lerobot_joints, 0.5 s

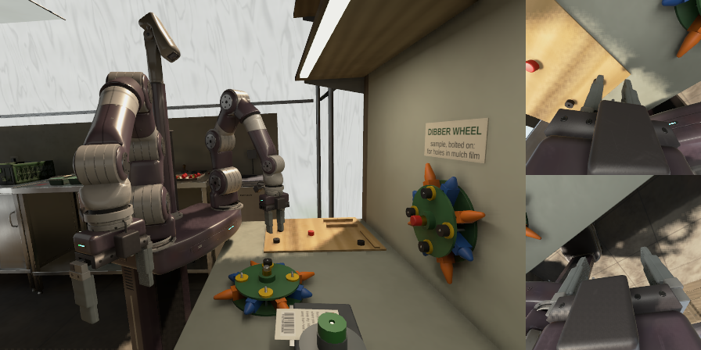R joints 52 -19 41 108 0 49 -52, 229 -402 147, 1 0 -100, 0 -100 0, 94. L joints -11 -5 27 131 2 28 -25, 288 139 84, 0 -1 -100, -57 -82 1, 35. Torso joints 614. Base. Camera 634 -662 403, -43 89 -15, 90 43 -4
{"right_j1.pos": 51.7, "right_j2.pos": -18.7, "right_j3.pos": 41.3, "right_j4.pos": 108.1, "right_j5.pos": 0.3, "right_j6.pos": 48.9, "right_j7.pos": -51.9, "right_grip.pos": 100, "left_j1.pos": -11.4, "left_j2.pos": -5.2, "left_j3.pos": 26.8, "left_j4.pos": 130.7, "left_j5.pos": 1.8, "left_j6.pos": 27.6, "left_j7.pos": -24.7, "left_grip.pos": 38, "t1.pos": 614.2, "forward.pos": 0.0, "left.pos": 0.0, "turn_left.pos": 0.0}

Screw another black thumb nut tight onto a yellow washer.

{"right_j1.pos": 51.6, "right_j2.pos": -18.9, "right_j3.pos": 41.2, "right_j4.pos": 108.1, "right_j5.pos": 0.2, "right_j6.pos": 49.1, "right_j7.pos": -51.8, "right_grip.pos": 100, "left_j1.pos": 0.5, "left_j2.pos": -4.5, "left_j3.pos": 29.5, "left_j4.pos": 135.2, "left_j5.pos": -0.8, "left_j6.pos": 19.7, "left_j7.pos": -27.1, "left_grip.pos": 38, "t1.pos": 613.0, "forward.pos": 0.0, "left.pos": -0.1, "turn_left.pos": 0.0}
